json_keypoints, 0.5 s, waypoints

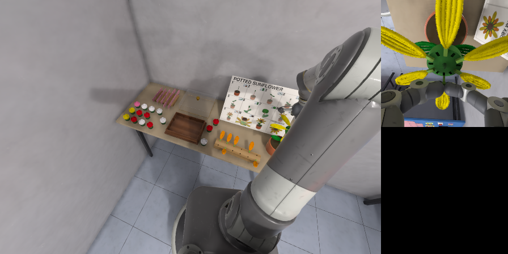R 475 -335 225, -11 -37 -92, 97 -26 -1, 0, tips 0 -13 158, 30 111 167, 0 9 160, -30 111 167. Base. Camera 13 164 811, 58 6 -81, 10 -99 0
{"arm": {"points": [487.8, -290.6, 336.0, 465.3, -332.6, 225.4, 484.6, -337.8, 225.2], "thumb": [0.0, -12.9, 157.7], "index": [30.3, 110.7, 167.4], "middle": [0.0, 9.4, 160.1], "ring": [-30.3, 111.0, 167.4]}, "base": [0.0, 0.0, 0.000]}

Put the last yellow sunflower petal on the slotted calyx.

{"arm": {"points": [487.3, -290.2, 325.6, 465.1, -331.8, 214.8, 484.5, -337.0, 214.7], "thumb": [0.0, -11.0, 156.8], "middle": [0.0, 6.5, 158.8], "ring": [-30.3, 111.8, 167.1]}}
